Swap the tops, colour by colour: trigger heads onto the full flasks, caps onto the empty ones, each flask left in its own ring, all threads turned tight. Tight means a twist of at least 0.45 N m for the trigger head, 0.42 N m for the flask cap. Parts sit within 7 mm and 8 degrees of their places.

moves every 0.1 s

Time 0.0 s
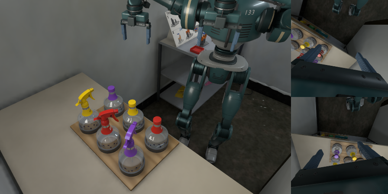C541 R488601469500600500592500460110e486555543 L564584419499600500592501460110e637545414

hold
B503499498
B510496493
B520491487
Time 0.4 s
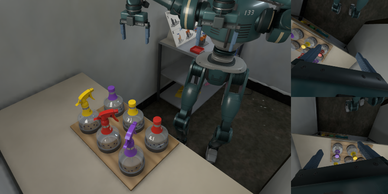C541 R486601468500600500591500459110e485555543 L561584418499600500591501459110e635545413

B530486480
B539482474
B547478468
B552475464
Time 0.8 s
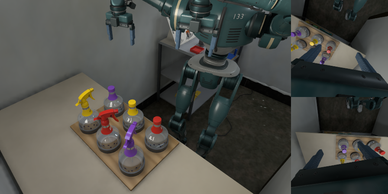C541 R470601467500600500588500453110e475556541 L542584411499600500588501453110e614544400

B556473461
B559471460
B561471459
B560471459
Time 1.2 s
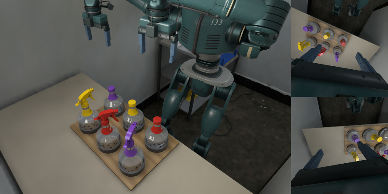C541 R444601466500600500582500443110e458556540 L508584402499600500582501442110e579544383

B557473460
B554474463
B548477467
B541481472
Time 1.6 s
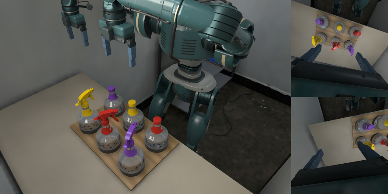C541 R417601469501600500574499433110e442556540 L473584398500600500574500433110e544544371

B533485477
B524489484
B514493490
hold
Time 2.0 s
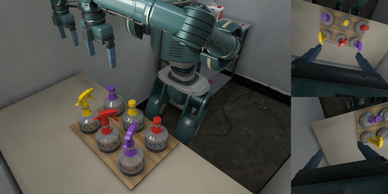C541 R408601471501600500571499430110e434556541 L461584397500600500571500430110e528545366

hold
hold
hold
hold
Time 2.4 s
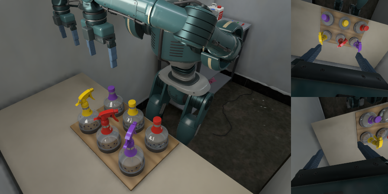C541 R409601471500600500571500430110e434555541 L462584397499600500571501430110e528544366

hold
hold
hold
Le496510496
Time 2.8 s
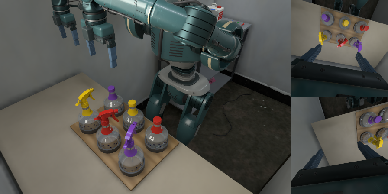C541 R409601471500600500571500430110e434555541 L461584397499600500571501430110e528544366

Le492519494
Le490522494
L500500500e490521496
Le493514498
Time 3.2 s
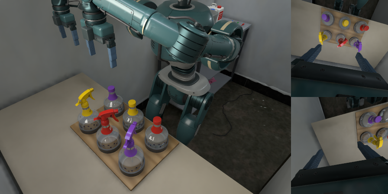C541 R409601471500600500571500430110e434555541 L461584397499600500571501430110e524553364

hold
hold
hold
hold
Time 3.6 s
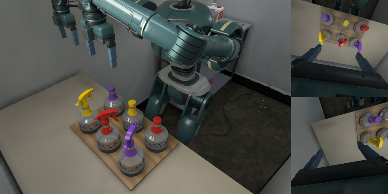C541 R409601471500600500571500430110e434555541 L461584397499600500571500430110e523554364

R500500501500502500500
R500501502500505500500
R500501504499508500500
R500502505499510499500e503503505
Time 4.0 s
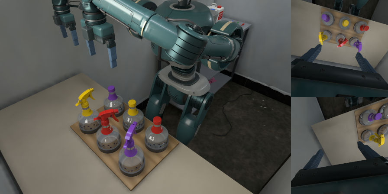C541 R409601472501600499565499424110e434557542 L461584397499600500571501430110e523554364

R501503506499513499500e504502506
R501502507499516499500
R501503507499518499500
R502505507499520498500e503507507
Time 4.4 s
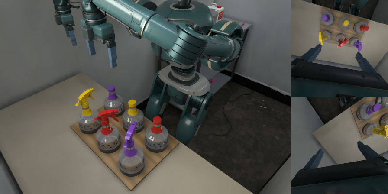C541 R409603475502600497544497410110e436559545 L461584397499600500571501430110e523554364

R503506507499522498500e504507508
R503506507499524497500e504510509
R504507506499526496500e503512508
R505508505499527496500e502513507
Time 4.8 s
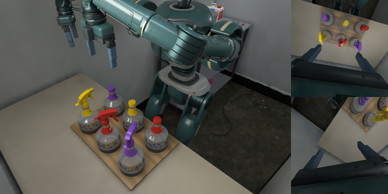C541 R410605478505600495513494401110e437563549 L461584397499600500571501430110e523554364

R506508503499528496500e502514507
R506509501499529496500e501515506
R507510499499530495500e499517503
R508509497500530494500e498516502
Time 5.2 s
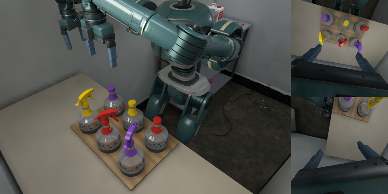C541 R414610478509599490464494407110e438570551 L461584397499600500571501430110e523554364

R509509495500530493500e497516500
R510509493501530493500e495517498
R511508491502530494500e494517497
R511508489502530494500e493514495
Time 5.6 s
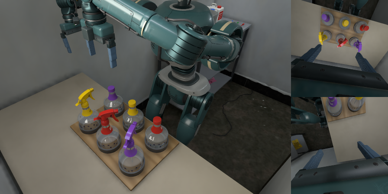C541 R418613475513598487427501432110e436577551 L461584397499600500571500430110e523554364

R511507487502529494500e492513493
R512505486503528494500e491512491
R512504487504528494500e491511490
R512503486505527495500e491508489 Le500499500
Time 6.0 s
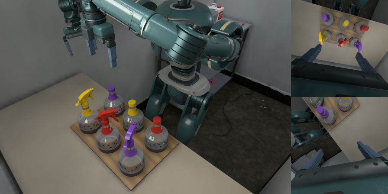C541 R423616469516598486406511467110e432583547 L461584397499600500571500430110e523554364

R511502486505526496500e489506488
R512501485506527497500e489503486 Le501500500
R512501486506526498500e489501487
R510499488506525499500e491498488 Le501500500
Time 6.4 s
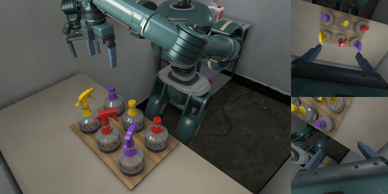C541 R428616463515598488401516506110e428584542 L461584397499600500571501430110e524554364

R509499490506523499500e491497488
R508498491505522500500e493495488 Le501499500
R508498492505521501500e494495489
R507498493505520502500e494493489 Le501500500
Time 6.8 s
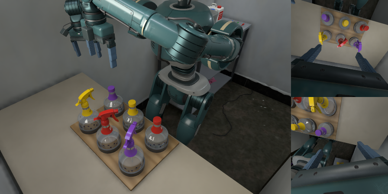C541 R431615460512599492407514535110e425582536 L461584397499600500571500430110e524554364

R506498495505519503500e495491490
R505497496504518503500e496491491
R504498497503517503500e497492492
R503498497503515503500e497492493
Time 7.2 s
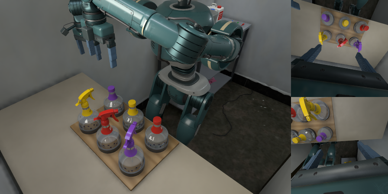C541 R434615458505600496422506562110e423579532 L461584397499600500571500430110e524554364

R502498498503513503500
R502498499502511503500
R501499499502509502500e499492497
R501499499501507502500
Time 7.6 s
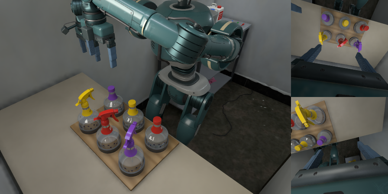C541 R434614457501600499432501573110e422576530 L461584397499600500571500430110e524554364

R501499500501505502500
R501499500501503501500
R500499500500502500500
hold
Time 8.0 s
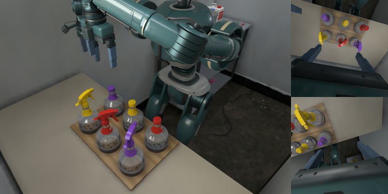C541 R435613457500600500435500576110e421575529 L461584397499600500571500430110e524554364

hold
R498501499500500500460 L500502502500502500460
R489504493500504500460 L499510508500510500460e498500502
R479507485500508500460 L497519517500520499460e497497505
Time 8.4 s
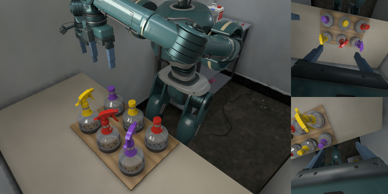C541 R433614456500600500437500578099e421575529 L461586399499600500567501425100e523554364

R468511477500510500461 L496529525500527499460e493500507
R461514471500512500500 L496537531500530500500e487510507
R455516466500513500500 L495542536500531500500e482519509
R452516464500512500500 L494544538501532500500e479523512
